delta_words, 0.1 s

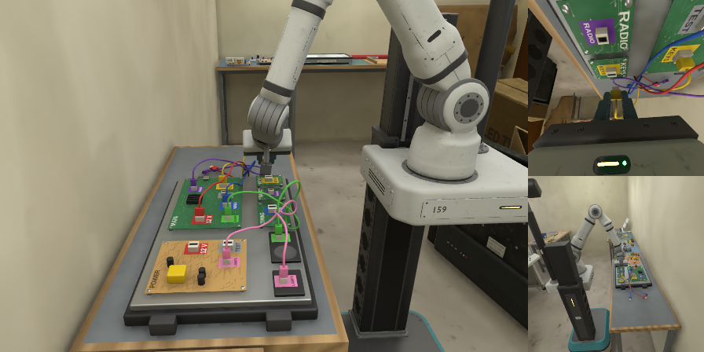R 3 364 922, -2 71 70, -100 1 -4, 19. Base. Camera 468, 0 41 91, 100 1 0

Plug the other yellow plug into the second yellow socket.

R right 6 up 6 near 5 tipaway 0 close 19 B500500500
